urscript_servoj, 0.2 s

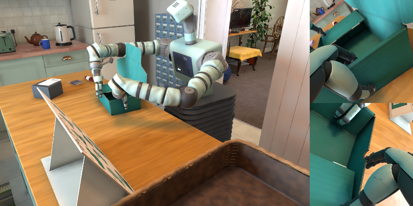R joints 96 39 -61 69 120 -93 10, 609 -57 74, -9 -22 -97, 39 89 -24, 81, tips 13 -8 102, 18 90 104, 4 89 106. L joints 74 44 -42 74 142 -104 -14, 543 103 33, -24 -9 -97, 3 99 -10, 29, tips 13 -20 104, 18 -58 105, 3 -65 105. Torso joints 175. Base. Camera 912 1094 522, -44 -80 -41, -88 48 -1
servoj([1.6705, 0.6822, -1.0659, 1.2062, 2.0993, -1.6164, 0.1811]) # right
rq_move(0) # right
set_thumb([0.013, -0.008, 0.102]) # right
set_index([0.018, 0.090, 0.104]) # right
set_middle([0.004, 0.089, 0.106]) # right
servoj([1.2962, 0.7645, -0.7269, 1.2993, 2.4831, -1.8120, -0.2377]) # left
rq_move(162) # left
set_thumb([0.013, -0.020, 0.104]) # left
set_index([0.018, -0.058, 0.105]) # left
set_middle([0.003, -0.065, 0.105]) # left
set_torso([0.175])
set_base([0.000, 0.000, 0.0000])

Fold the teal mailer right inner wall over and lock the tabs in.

servoj([1.6607, 0.6864, -1.0598, 1.2128, 2.0965, -1.6055, 0.1718]) # right
set_thumb([0.015, -0.006, 0.103]) # right
set_index([0.017, 0.089, 0.104]) # right
set_middle([0.004, 0.089, 0.105]) # right
servoj([1.2909, 0.7641, -0.7260, 1.2972, 2.4835, -1.8132, -0.2434]) # left
rq_move(221) # left
set_thumb([0.013, -0.027, 0.102]) # left
set_index([0.018, -0.052, 0.104]) # left
set_middle([0.003, -0.062, 0.104]) # left
set_base([0.000, 0.000, 0.0002])
